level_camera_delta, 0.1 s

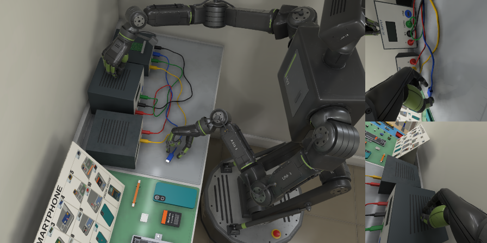R -141 1180 953, -5 100 -5, -65 -7 -76, 0, tips 15 38 124, 16 56 126, 6 43 74, -10 41 66, -21 39 59. L 79 1327 713, -36 67 -65, 86 -2 -50, 17, tips 15 -24 124, 15 -69 125, 7 -44 74, -10 -40 66, -21 -39 60. Base. Camera 1345, 7 84 54, 100 -8 0

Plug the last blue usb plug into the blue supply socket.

R502519500500500499500t501499501i500500500m500500499r500500500l500500500 L497504502500500500499t501500500i499500500m500500500r500500500l500500500 B500500500
